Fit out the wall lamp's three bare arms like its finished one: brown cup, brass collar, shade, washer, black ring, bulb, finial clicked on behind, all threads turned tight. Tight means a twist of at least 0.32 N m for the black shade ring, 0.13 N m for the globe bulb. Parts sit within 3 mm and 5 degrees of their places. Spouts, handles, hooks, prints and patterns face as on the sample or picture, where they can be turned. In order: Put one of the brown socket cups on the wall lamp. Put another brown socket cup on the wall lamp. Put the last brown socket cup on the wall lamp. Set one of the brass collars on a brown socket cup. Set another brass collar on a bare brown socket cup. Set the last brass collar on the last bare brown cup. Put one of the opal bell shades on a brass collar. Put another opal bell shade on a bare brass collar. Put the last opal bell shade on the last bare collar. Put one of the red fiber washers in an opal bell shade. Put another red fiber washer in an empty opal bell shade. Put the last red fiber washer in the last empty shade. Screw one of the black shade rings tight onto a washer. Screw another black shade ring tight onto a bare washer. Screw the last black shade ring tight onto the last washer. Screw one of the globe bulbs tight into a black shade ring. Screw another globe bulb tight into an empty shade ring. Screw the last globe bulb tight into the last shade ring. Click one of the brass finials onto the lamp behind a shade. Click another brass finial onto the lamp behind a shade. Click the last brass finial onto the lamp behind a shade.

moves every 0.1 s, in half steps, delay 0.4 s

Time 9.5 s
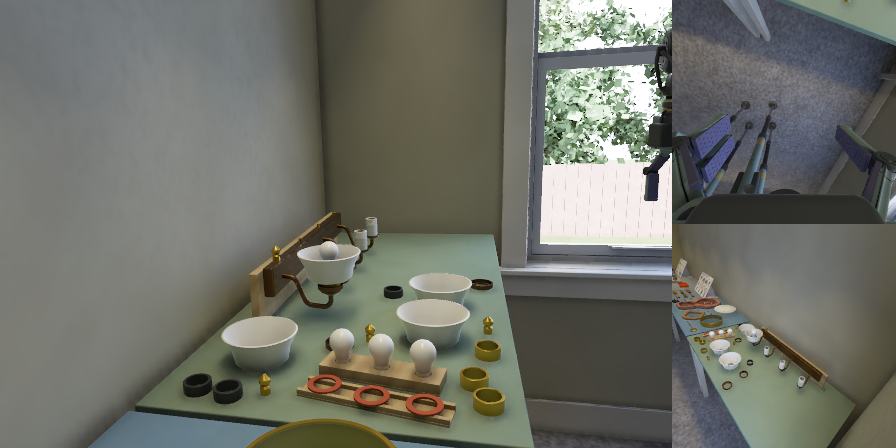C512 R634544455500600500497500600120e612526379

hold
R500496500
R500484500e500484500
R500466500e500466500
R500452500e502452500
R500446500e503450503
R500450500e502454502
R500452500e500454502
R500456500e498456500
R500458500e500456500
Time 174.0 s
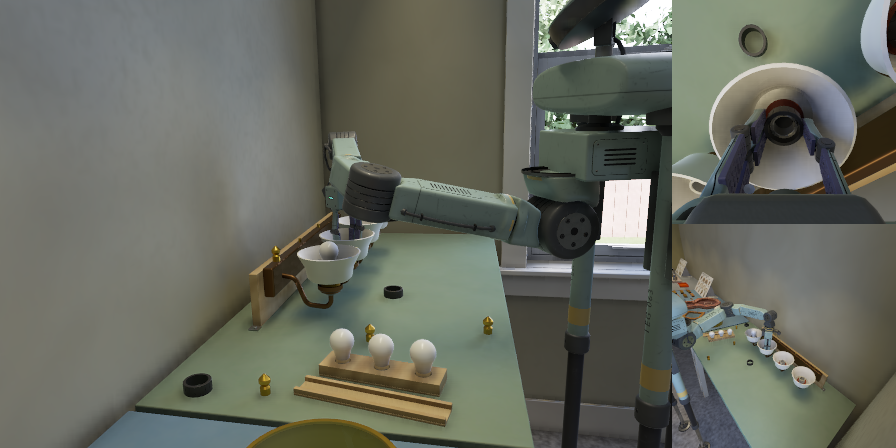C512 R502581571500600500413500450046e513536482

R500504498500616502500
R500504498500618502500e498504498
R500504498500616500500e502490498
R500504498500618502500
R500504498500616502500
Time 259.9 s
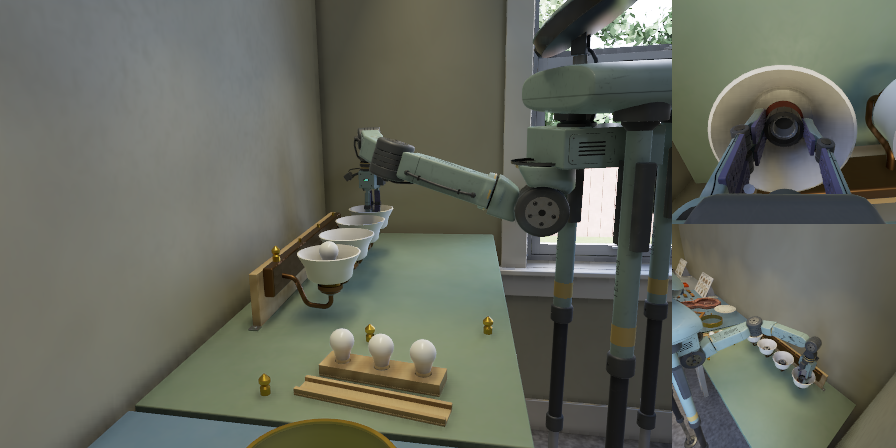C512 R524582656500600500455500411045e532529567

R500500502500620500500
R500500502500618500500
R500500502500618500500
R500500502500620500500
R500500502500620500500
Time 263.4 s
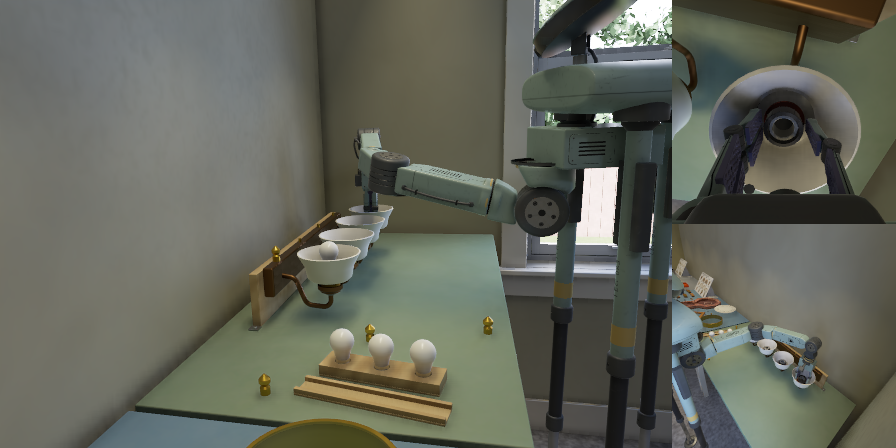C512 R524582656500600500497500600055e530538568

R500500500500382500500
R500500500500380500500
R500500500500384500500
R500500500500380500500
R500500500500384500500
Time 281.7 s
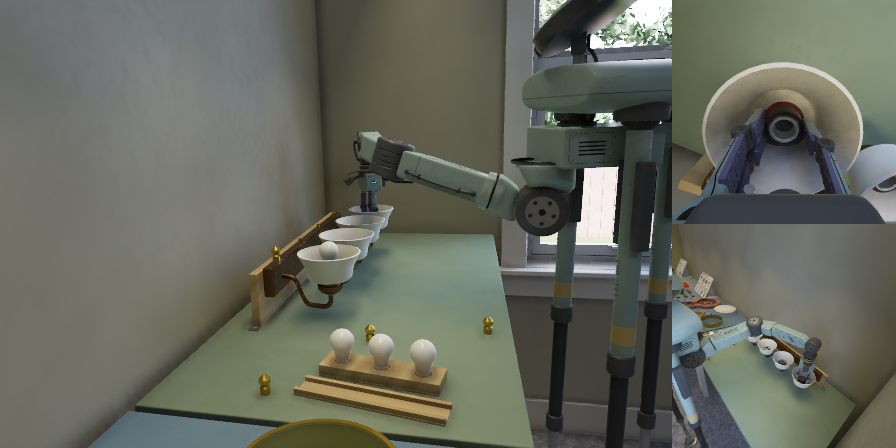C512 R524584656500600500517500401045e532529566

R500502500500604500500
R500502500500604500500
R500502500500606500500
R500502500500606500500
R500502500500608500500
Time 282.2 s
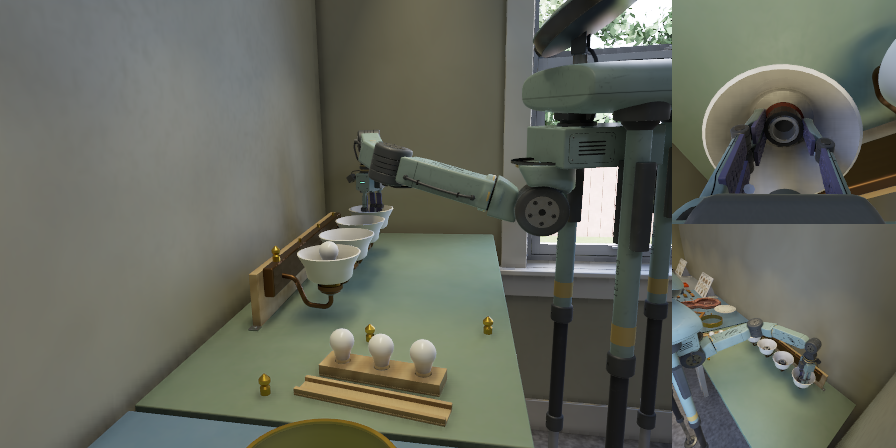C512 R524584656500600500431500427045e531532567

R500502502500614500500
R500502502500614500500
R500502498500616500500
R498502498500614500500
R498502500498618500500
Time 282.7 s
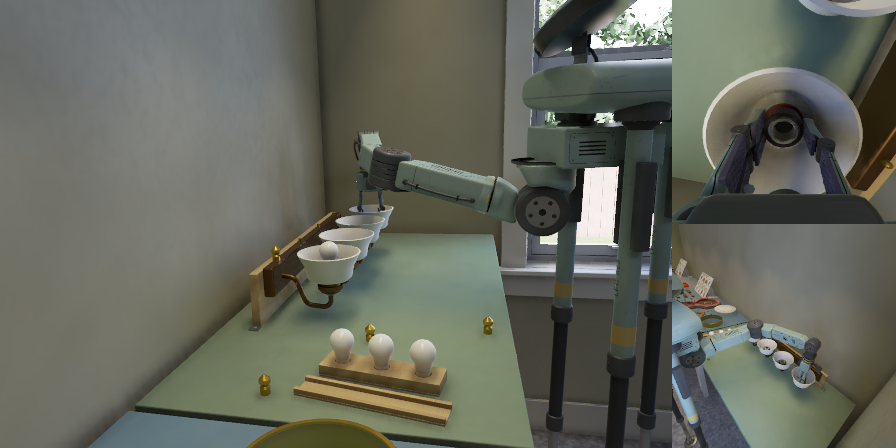C512 R524584656500600500400500507046e530535567

R498502500498608502500
R496502499500572502500
hold
hold
hold
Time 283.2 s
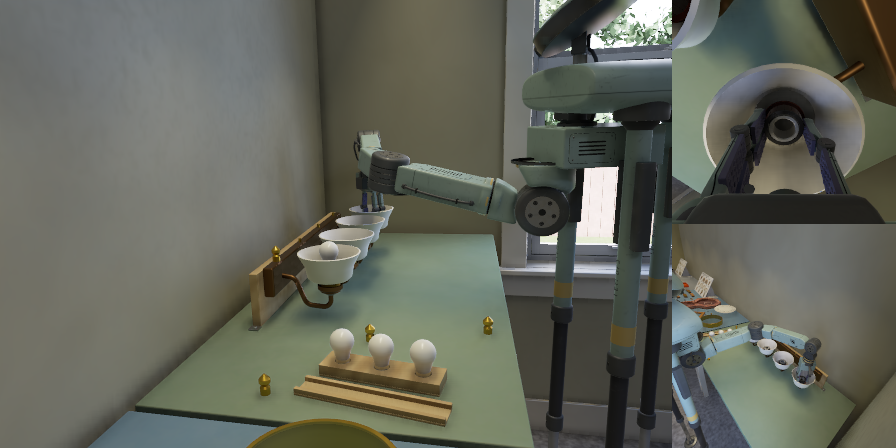C512 R525584656501600500448500585046e530537567

R498502500500508500510
hold
hold
hold
hold
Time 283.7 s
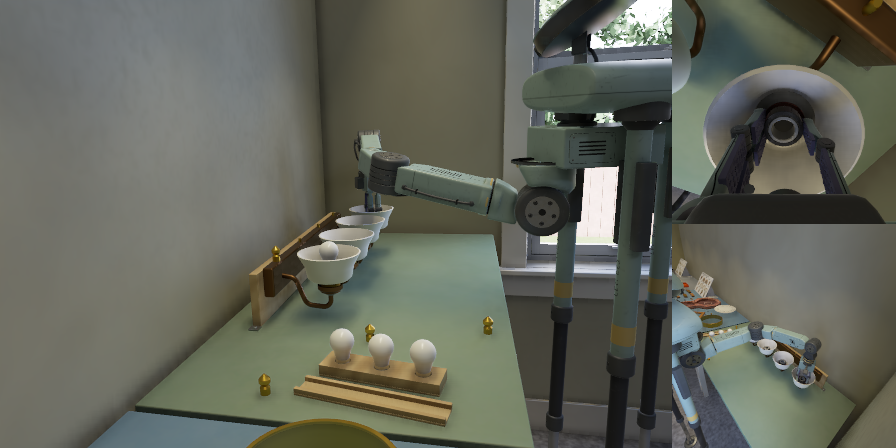C512 R524584656500600500474500596045e530538567

hold
R500486498
R500466498
R500436492500496500500
R502416480500492500500
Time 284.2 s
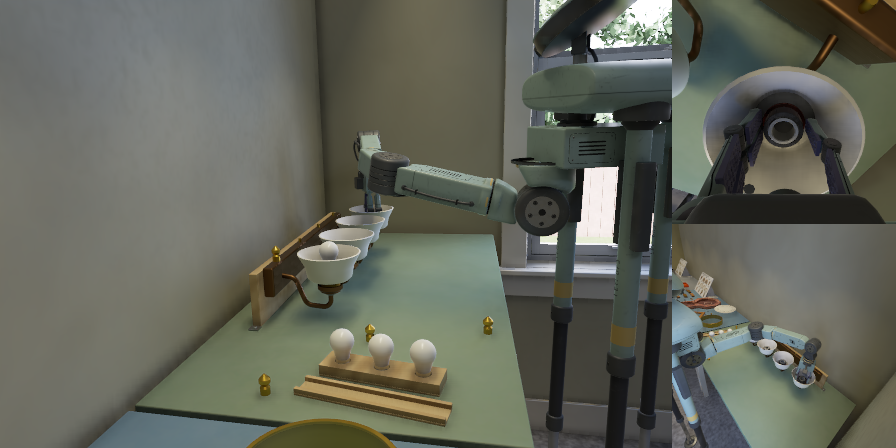C512 R524584656500600500477500597055e530538567

R502410455500484500500
R503416431500476500500
R502446408500468500500
R501472392498462500500e474490396
R501496385498460500500e475500390
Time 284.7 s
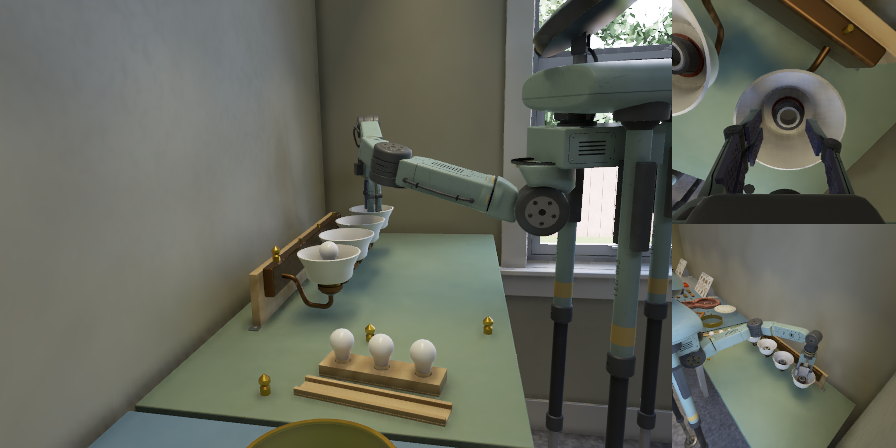C512 R524570653500600500473500596056e531532567

R502504382498458498500
R503508382498458498500
R505508384498460498500
R503508382498458500500
R503508382498458498500
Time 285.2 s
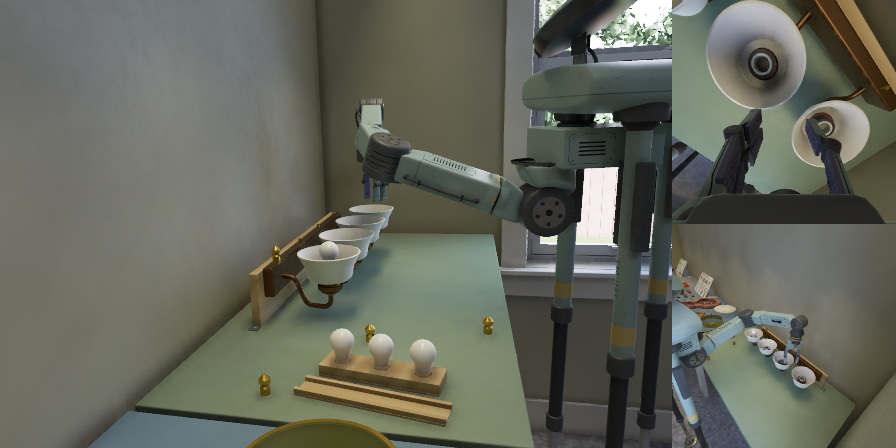C512 R525561628499600500446499584056e526526545

R502510382498458498500
R502510382498458498500
R503508384498460500500
R503508382498458500500
R503508386500460498500
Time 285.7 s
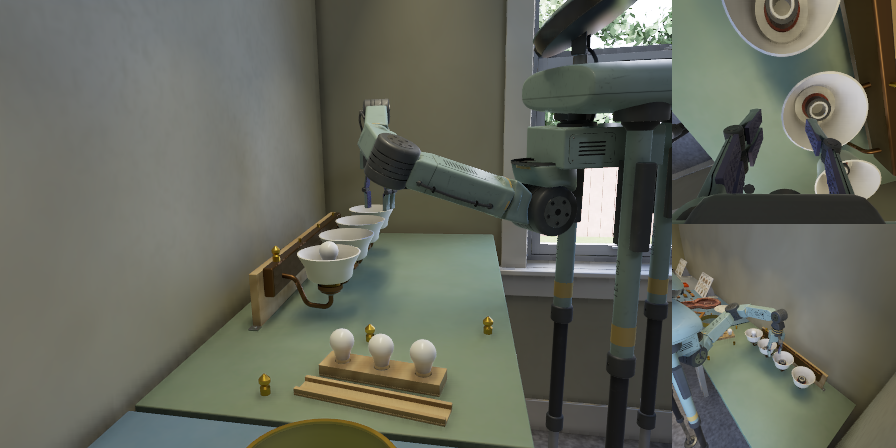C512 R526562599499600500419499559056e526525515

R503508382500458498500e571498391
R504508380498458498500e587484392
R503508384498460500500e589492405
R503508386498460500500e587508413
R503508386500460500500
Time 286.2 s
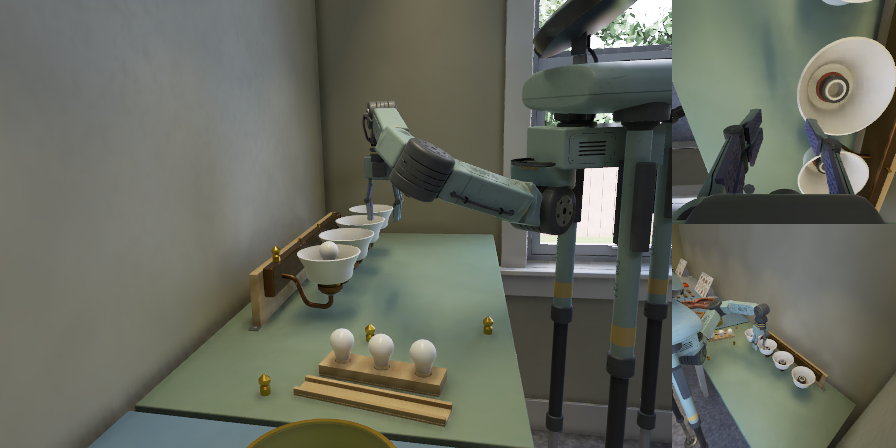C512 R527564569500600501404499527056e536527486

R503506386500460500500e602502428
R503506386498460498500e612486439
R503506384498460498500e610492448
R503506386498460500500
R502508382498458500500
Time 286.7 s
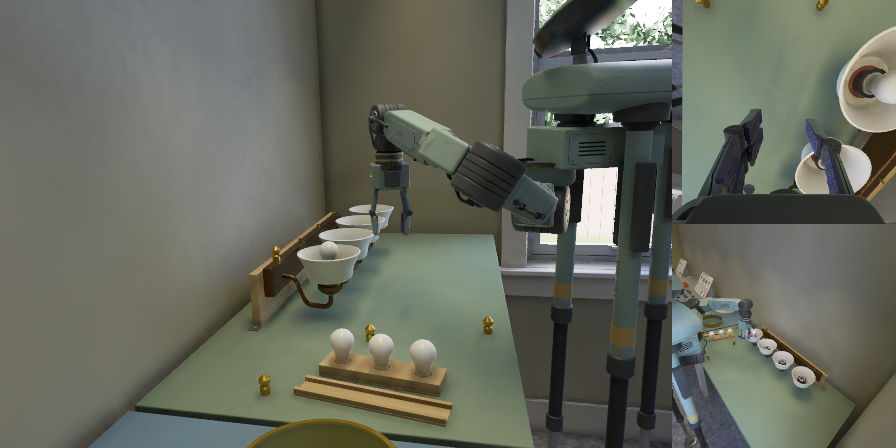C512 R527566539499600501400499491056e559528460

R503508384498460500500e604490476
R503506386498460500500e602482484
R503504386498460502500e588492489
R503508386500460500500
R503510384500460500500
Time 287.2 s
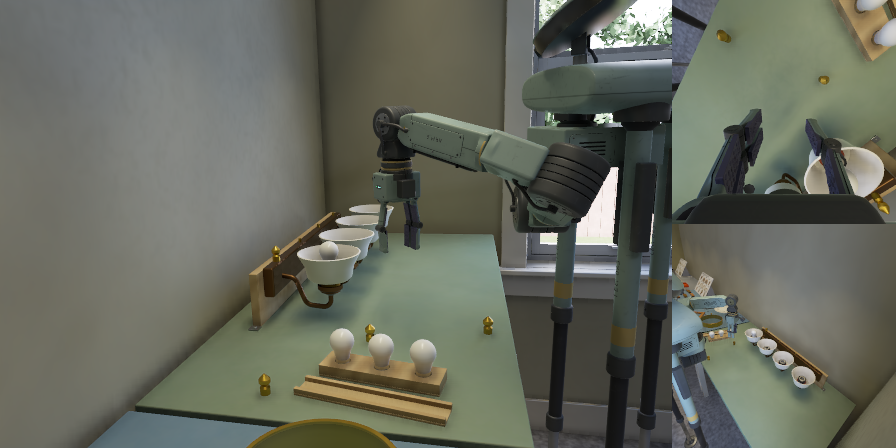C512 R528568509500600500410500456055e586529447

R503512386498460500500
R503514386498460500500
R502522388498460500500
R502530388498460502500
R502544400498464502500
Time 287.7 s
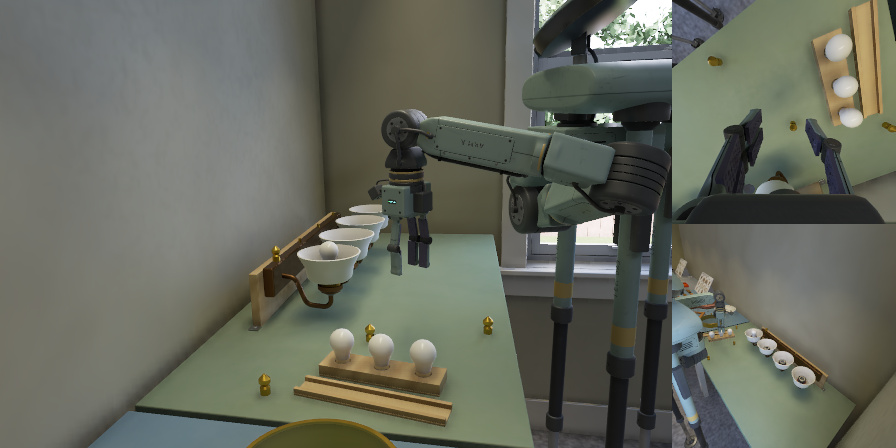C512 R529570480500600501431501427056e608529444

R501554420498472500500
R499550451498484500500
R497538477500492502500
R499520496
hold
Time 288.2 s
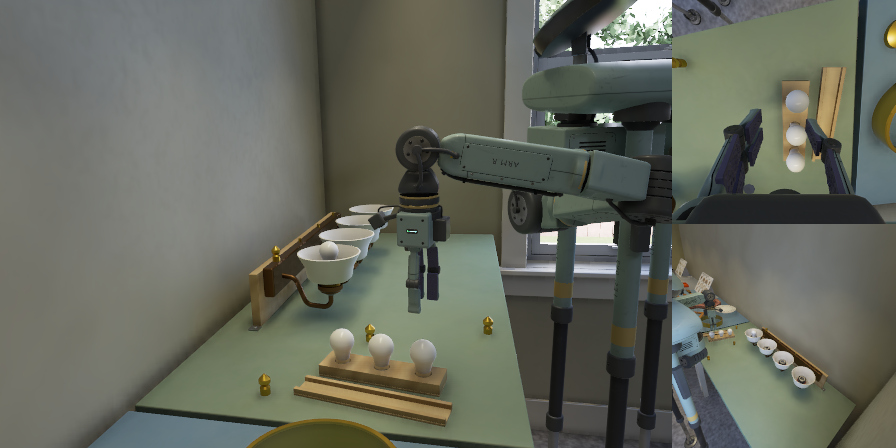C512 R530578452500600500460500409056e618534443

R500502502
hold
hold
hold
hold
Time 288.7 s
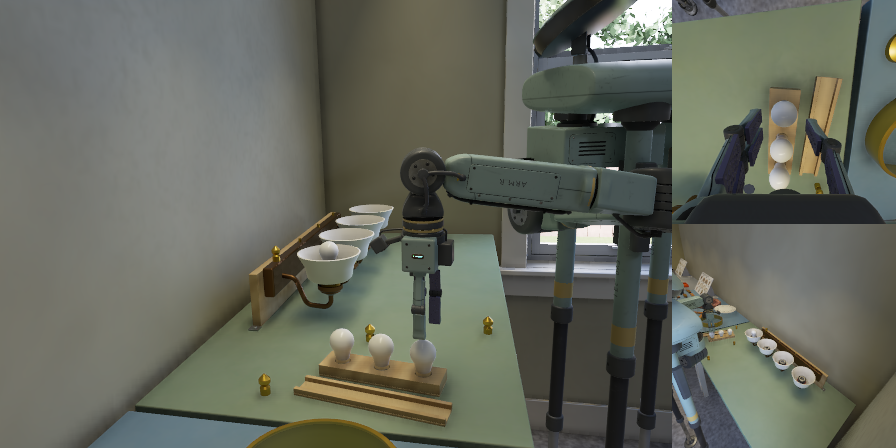C512 R530585448500600500465500406056e619538442

R498512500
R498528500
R498546500
R500554500
R500548500
R500534500
R502518500
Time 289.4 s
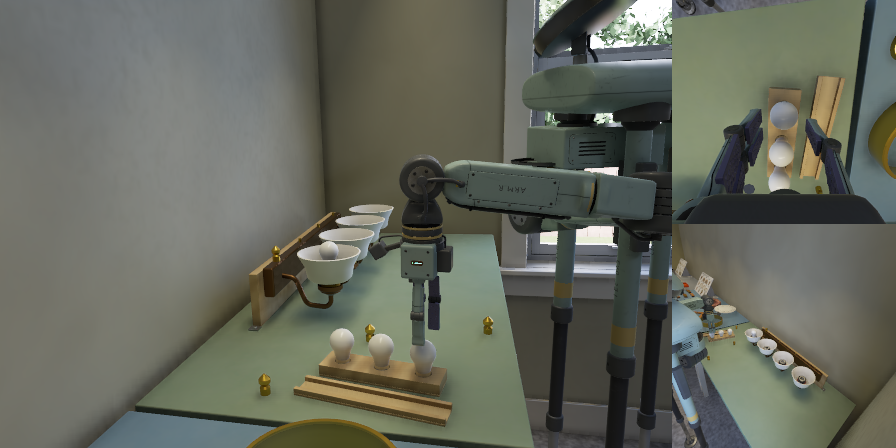C512 R530588448500600500465500406056e619539442

hold
R500500500
R498500500500500500482
hold
R500500500
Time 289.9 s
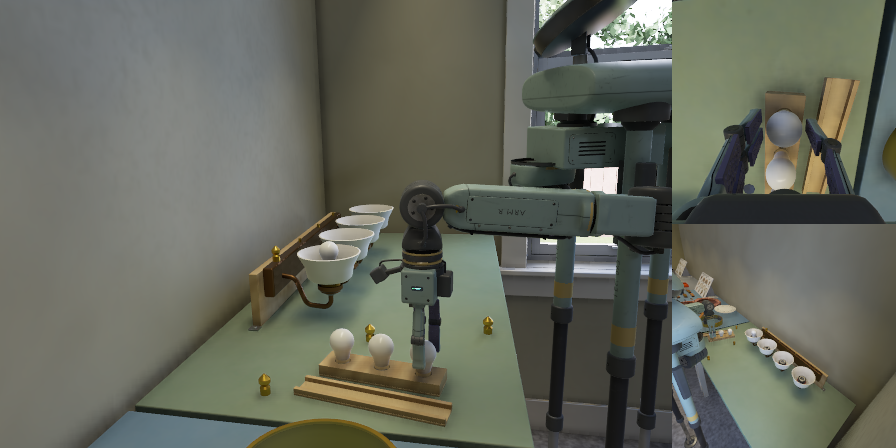C512 R530597448500600500465500406056e620544441

hold
hold
hold
hold
hold
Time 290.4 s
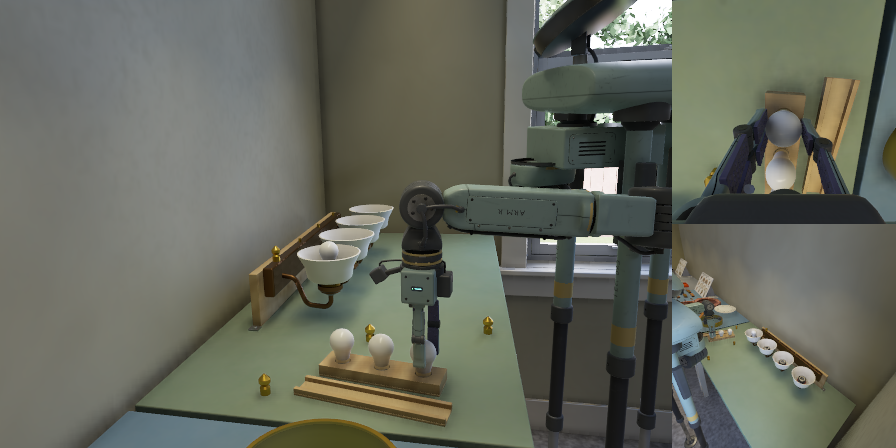C512 R530597448500600500465500406041e620544441

R500486500
R500468500
R500438500
R499416504500498500500
R495406523500490500500
R489408549500480498500
R483426576500468498500
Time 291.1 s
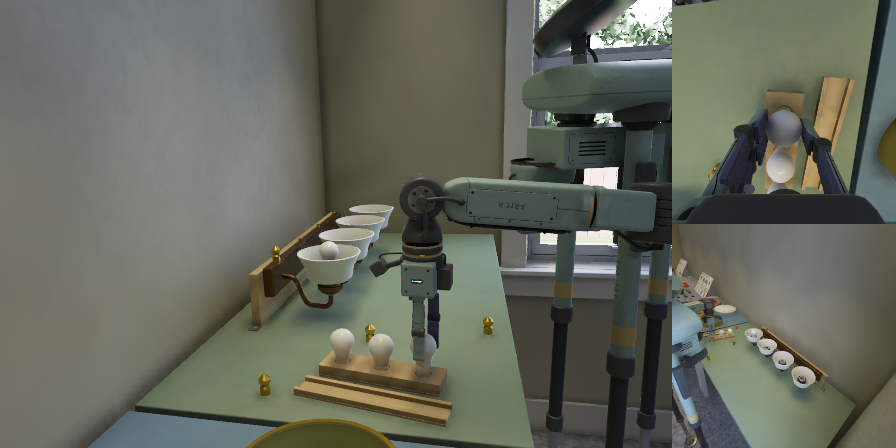C512 R530593448499600500465500406040e620543441

R479442594500460500500
R477456604500456500500
R476462607500454500500
R475466611500452500500e442470514
R475468611502452500500e429494507
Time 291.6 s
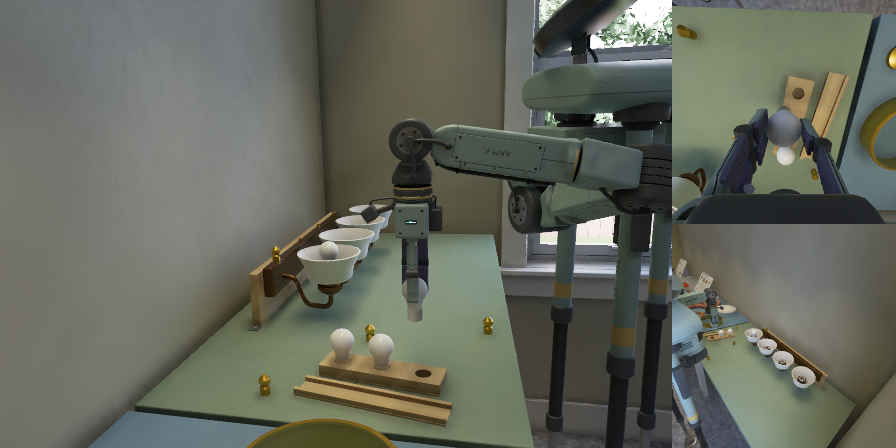C512 R527572459500600500481500402040e615530444

R474472611502452500500e421502507
R475472611502450500500e415498514
R476472609500452500500e423478526
R476472609502452500500e423472534
R476472607502452500500e423470540
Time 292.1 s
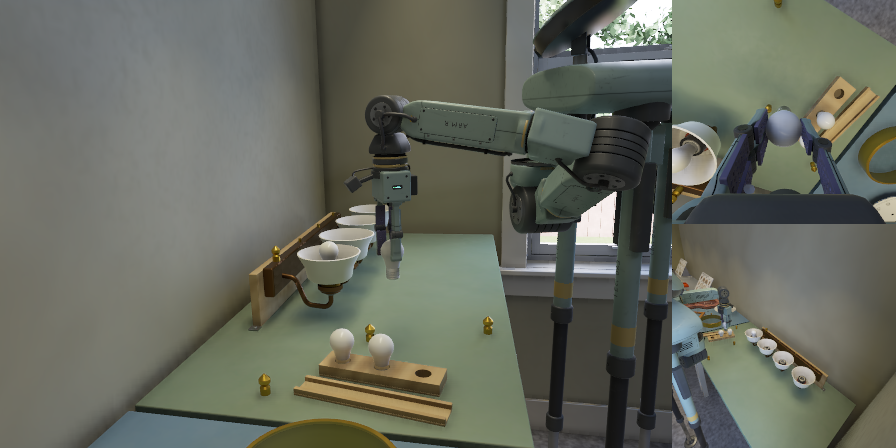C512 R521562487500600499522499402040e602520447

R476474609502452500500e419480544
R474472609500452500500e415482551
R475472611500452500500e410490556
R475474611502452500500e411494560
R475478611502452500500e416496565
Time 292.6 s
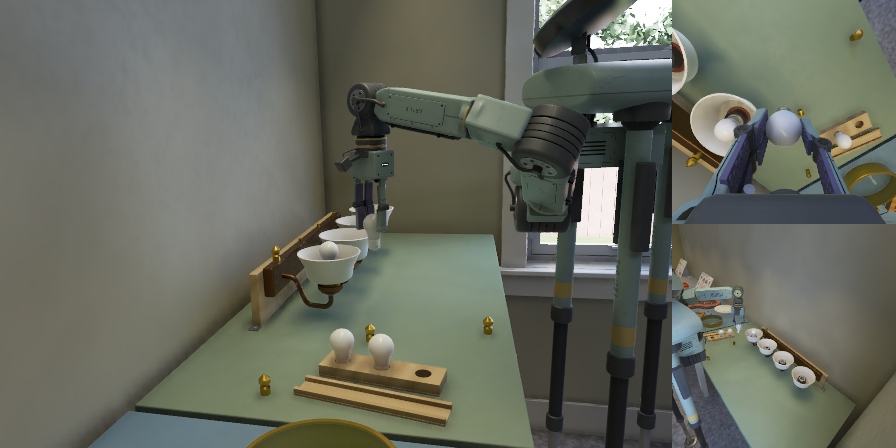C512 R515555515500600499560500420040e582515454

R476486609502450500500e417500572
R475494611500450500500e426496578
R476510609500452500500e428506576
R477526604502456502500e439508573
R480552584502464502500e455512554
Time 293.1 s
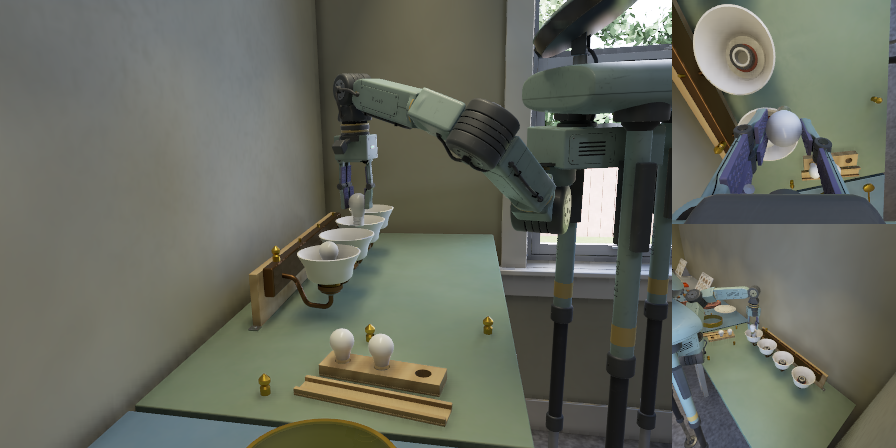C512 R508549543501600499588499452040e559512470

R485570558502474502500e470514534
R494562529502486500500
R498544510502494500500
R498522500
hold
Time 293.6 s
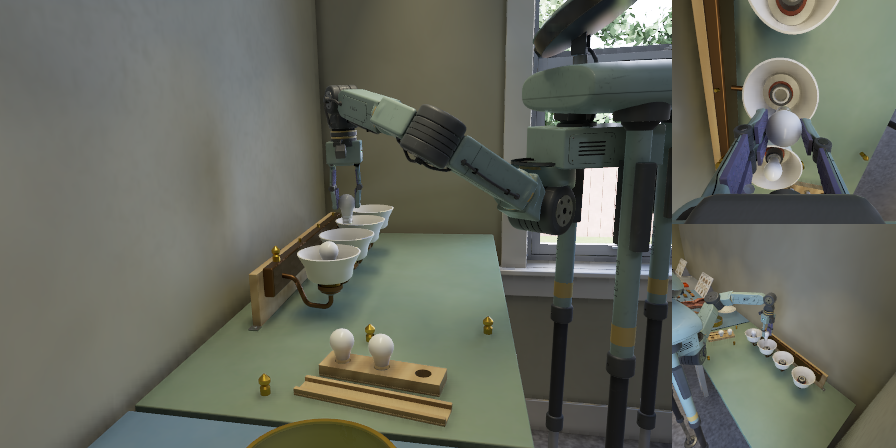C512 R503556569500600499599499488040e542513489

R500502498
hold
hold
hold
hold
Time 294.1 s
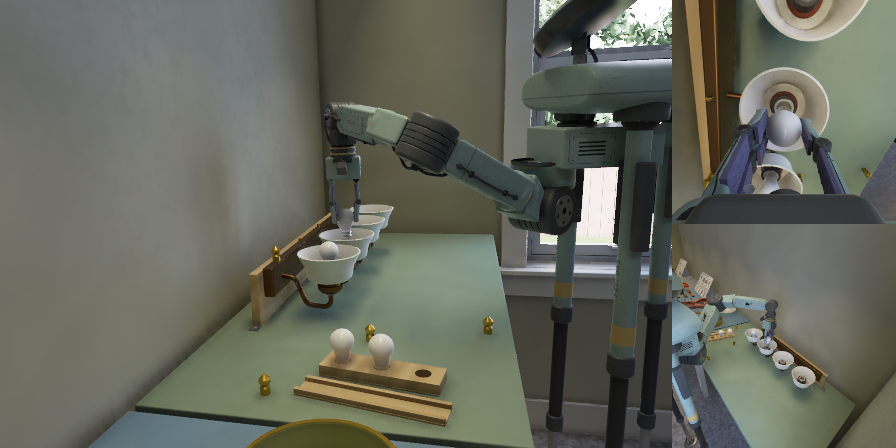C512 R502563571500600500600500492040e540515490

R500512500
R500524500
R500530498
R500530498
R500526500
R500522500
R500512500
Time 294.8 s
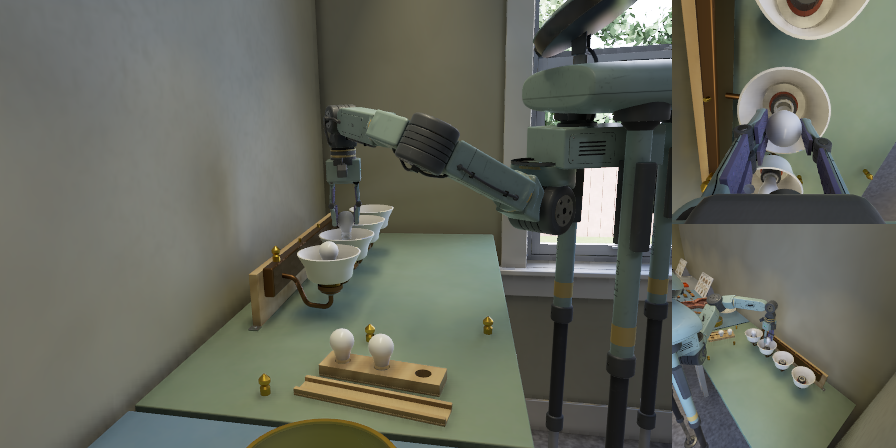C512 R502566571500600500600500492040e540516489

hold
hold
R500504500500544500500
R500504498500590500500
R500504498500614500500e480546498
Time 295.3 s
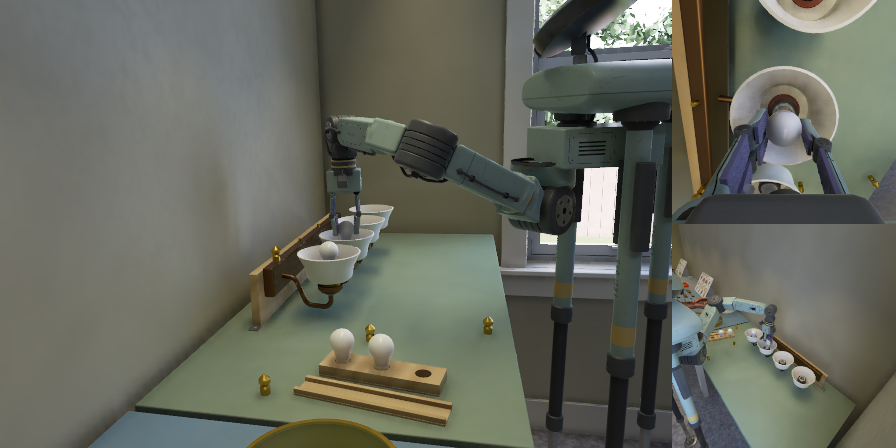C512 R502571571500600500600500492040e539518489

R500504498500616500500
R500504498500616500500
R500504498500618500500
R500504498500614500500e492522500
R502504498500616500500e498508500
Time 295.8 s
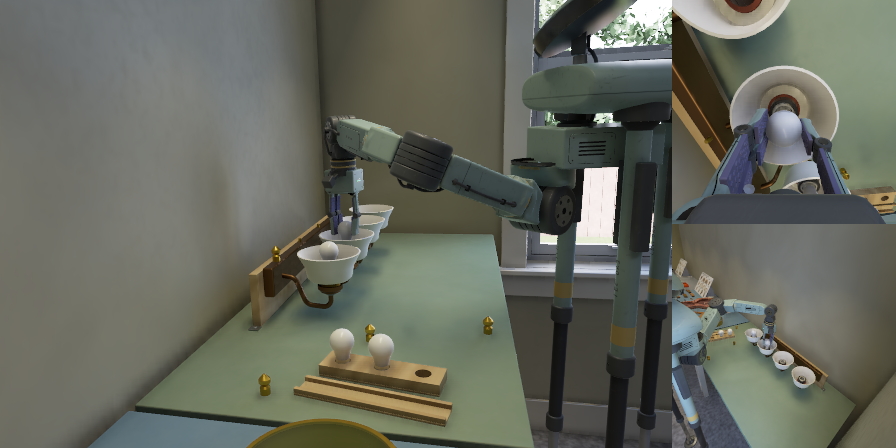C512 R502571571500600500579500438040e537523488

R502504498500618500500
R502504498500616500500e500500498
R500504498498618500500
R501504496498614500500e502494498
R501504496498616498500e502496498
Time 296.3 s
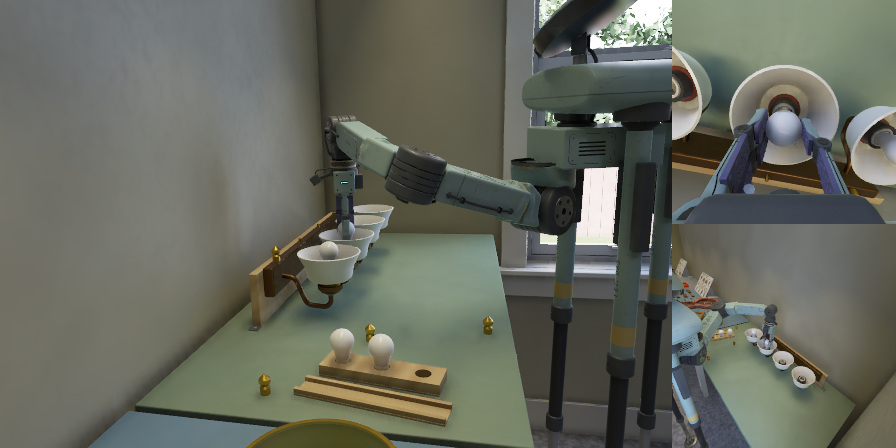C512 R502571571500600500490500401040e534530489

R501504496498616500500
R501504496498616500500e503498497
R501504496498614500500
R501504496498618500500e498506502
R501504496498616500500e502496498
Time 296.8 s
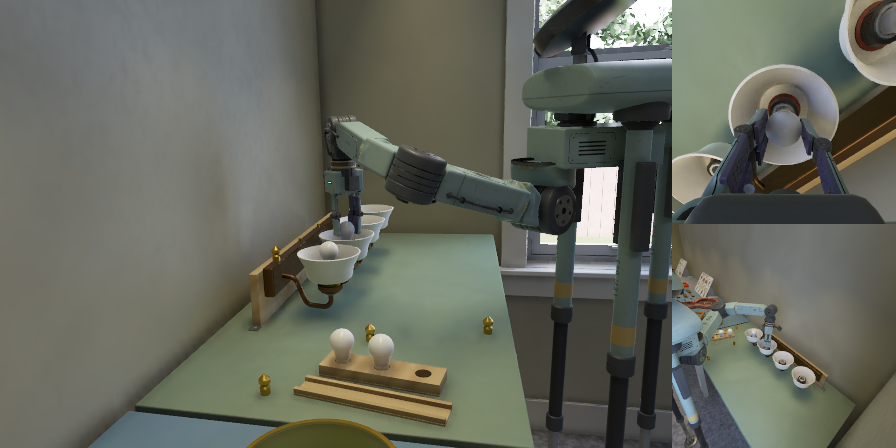C512 R502572571500600500410500457040e534530488

R501504496500614500500
R501504496498616500500e505492497
R499504496498616500500e500500500
R499502496498616500500e498504500
R499502496498616500500e500500498
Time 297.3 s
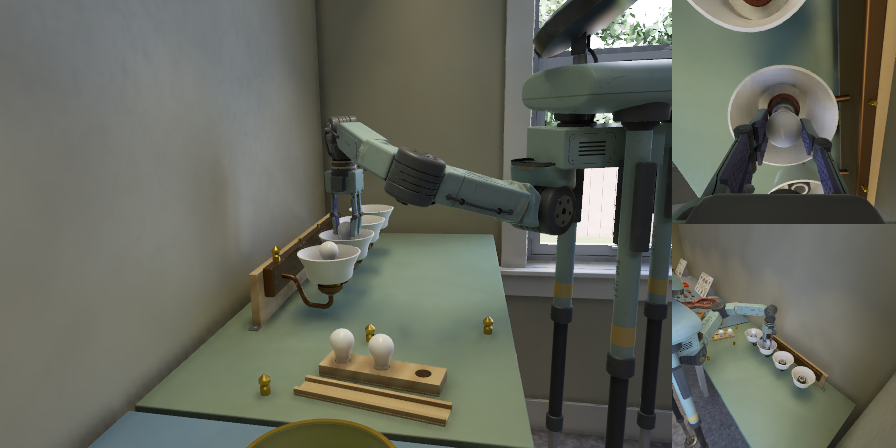C512 R502572571500600500415499552040e534531489

R499502496498616500500
R499502496498616500500e502496500
R498502498498614500500e502494500
R498502498500616500500
R498502498498608500500
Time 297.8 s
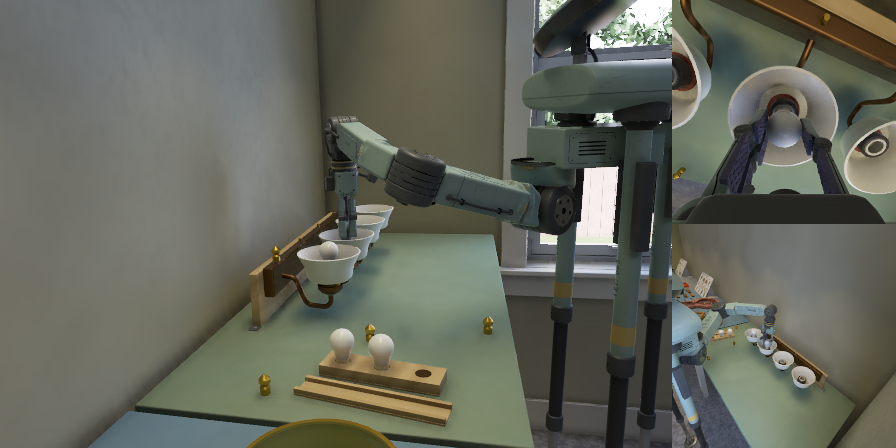C512 R502572571500600501500499600040e534531488

R498502498500570502500
R498502498500530502500
hold
hold
R498502498498498500509
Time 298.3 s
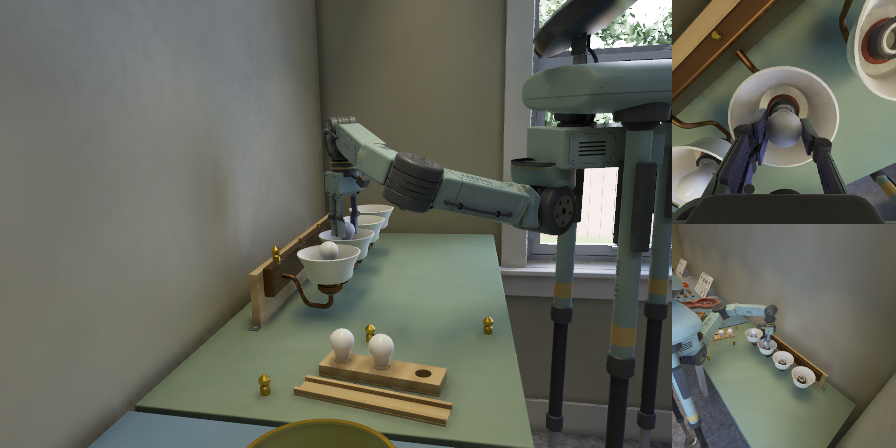C512 R502572571500600500582500557040e533533489

hold
hold
hold
R502500500500492502500
R502500500500454500500
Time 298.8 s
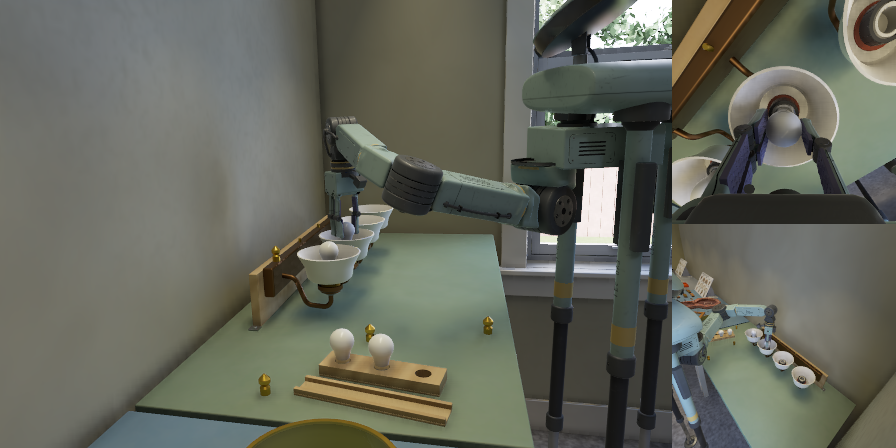C512 R502572571501600500585499552042e532534489

R500500500500412500500
R498500500500388500500
R500498500500384500500e517458498
R500500500500380500500
R500498502500384502500
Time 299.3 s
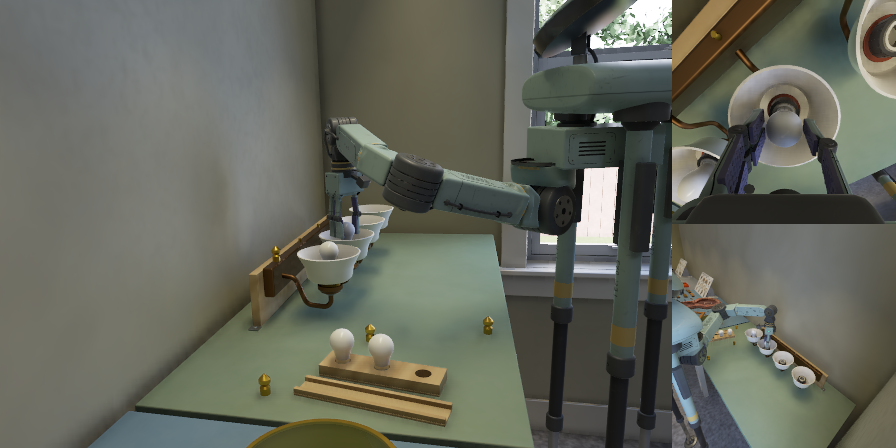C512 R502572571500600500572500569049e533533489

R500500502500382502500
R500500500502384500500e504490499
R500500498502382500500e501502496
R500500500500384500500e496510499
R500500500500382500500
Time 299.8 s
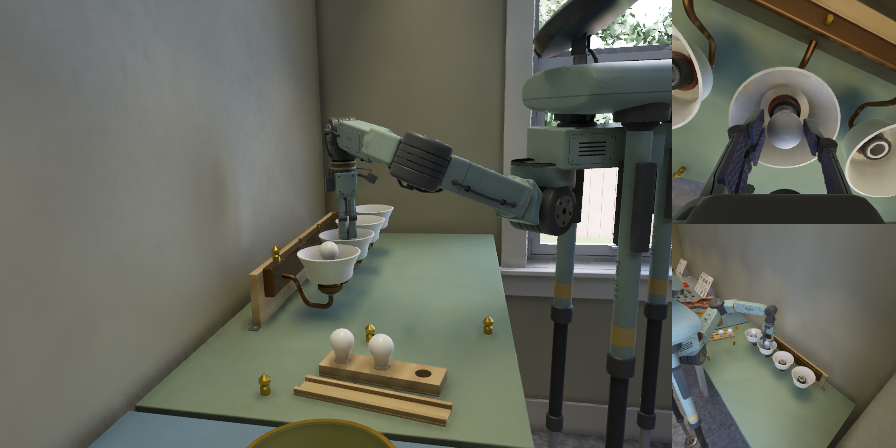C512 R502572571500600499479501598049e537524488

R500500502500382500500e498504500
R500500500500382500500
R500500500500382500500e496510499
R500500500500382500500
R500500500500382500500e498504500
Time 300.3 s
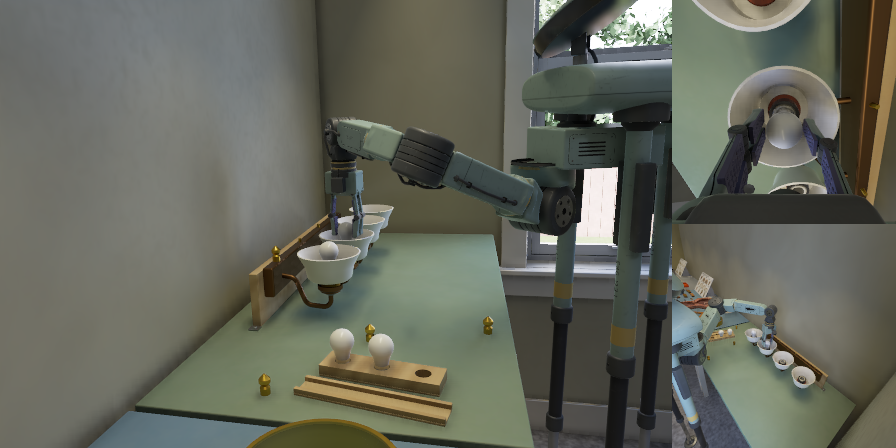C512 R502572571500600500405500532049e537522488

R500500500500384500500e500498500
R500500500500382500500e496508499
R500500500500382500500e500500500
R500500500500384500500e498504500
R500500500500384500500e500500500
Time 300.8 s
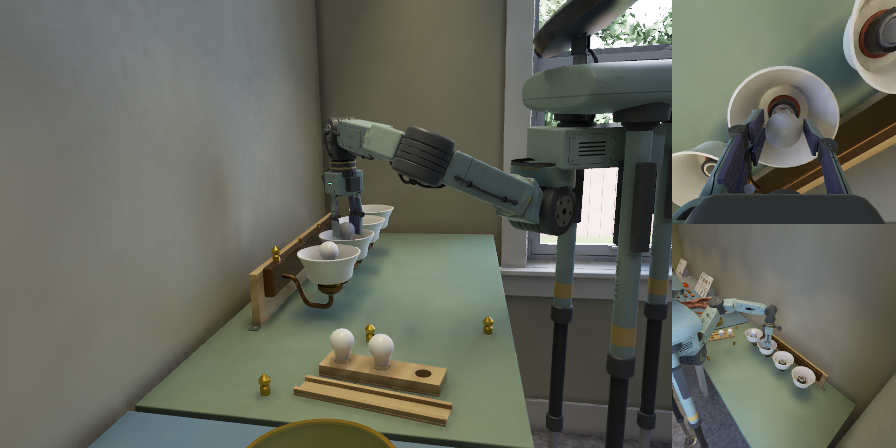C512 R502572571500600500424500434049e538521488

R500500500500382500500e502496500
R500500500500384500500e500498502
R500500500500382500500e500498502
R500500500500382500500e498506502
R500500500500382500500
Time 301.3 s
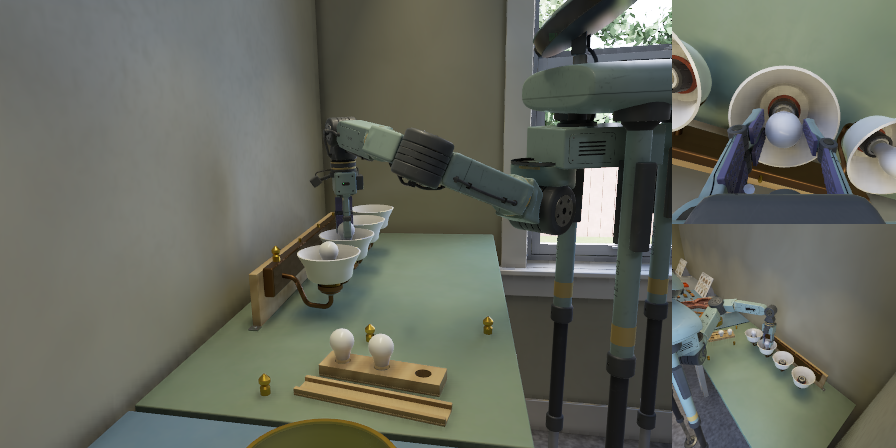C512 R502572571500600500518500402049e537522488

R500500502500382500500e511474505
R500500500500390500500e509476504
R500500500500430500500
R500500500500470500500
hold
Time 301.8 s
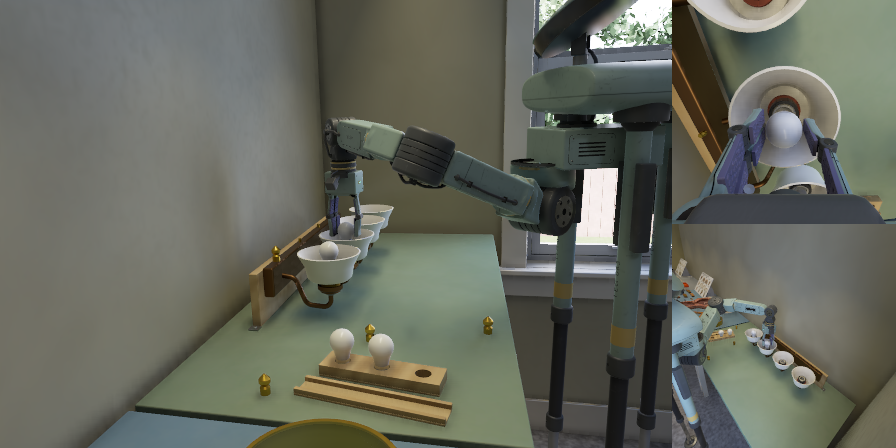C512 R502572571500600500594500466049e538521488

R500500500500500500488
hold
hold
hold
R500500500500508500500
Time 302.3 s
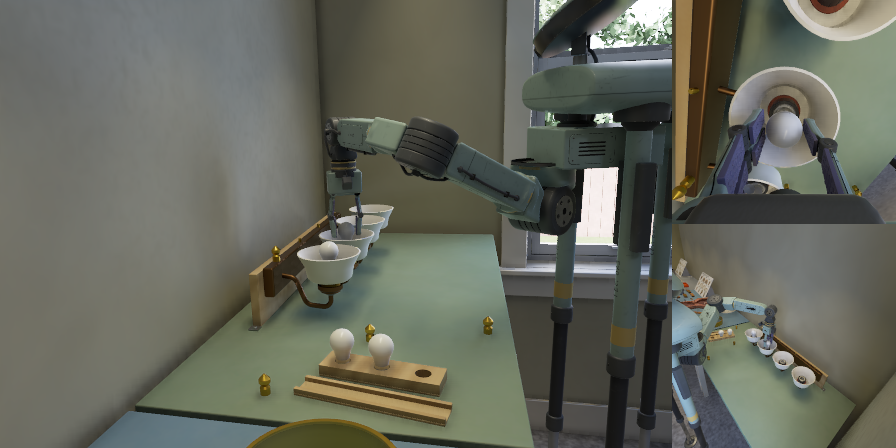C512 R502572571500600500600500508049e539518489

R500500500500548500500e488524497
R500500500500590500500
R500500500500614500500
R500500500500616500500
R500500500500618500500
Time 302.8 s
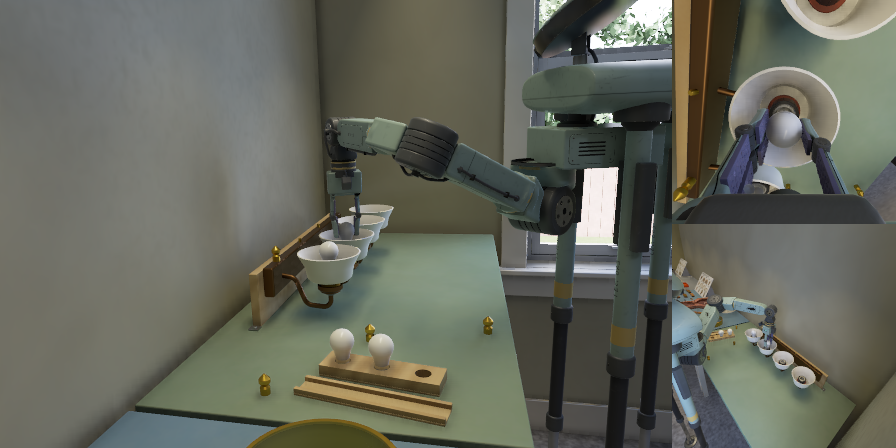C512 R502572571500600500600500503039e539518489

R500500500500618500500e483542502
R500500500500620500500
R500500500500618498500e498506500
R500500500500618498500
R500500500500616500500e504490499
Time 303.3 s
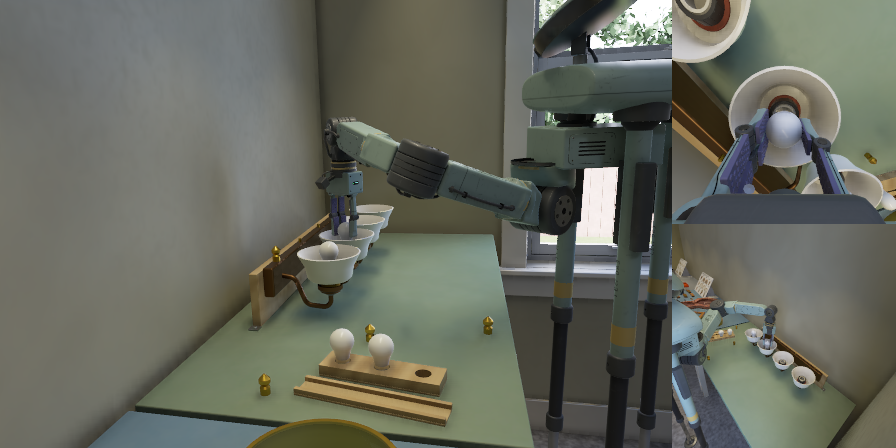C512 R502572571500600500557500418039e535527488

R500500500500618500500
R500500500500620500500e498504500
R500500500500620500500e500498500
R500500500500618500500
R500500500500616500500e502494500
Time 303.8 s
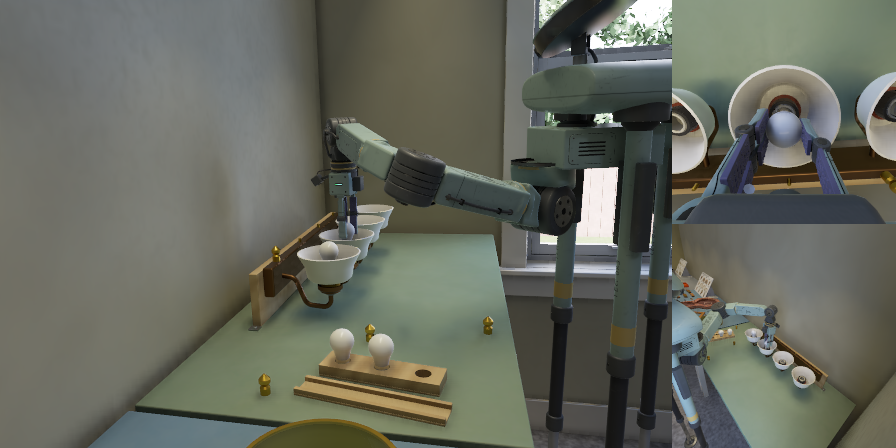C512 R502573571500600500458500409039e534531489

R500502500500620500500e502496498
R500500500500620500500
R500500500500618500500e500500500
R500500500500620500500
R500500500500618500500e504488499
